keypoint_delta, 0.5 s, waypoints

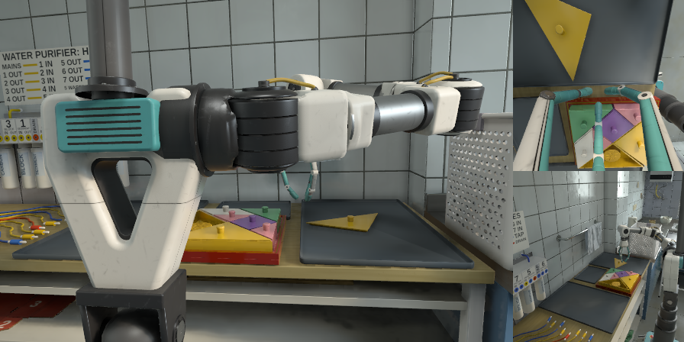R 125 206 868, -2 100 -1, -64 -2 -77, 28, tips 0 -21 199, 18 10 200, -17 10 199. Base. Camera 324, -1 15 99, 100 4 0

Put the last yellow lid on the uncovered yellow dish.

R640512564501498500506500508t500501500i500500500m500500500 B500500500
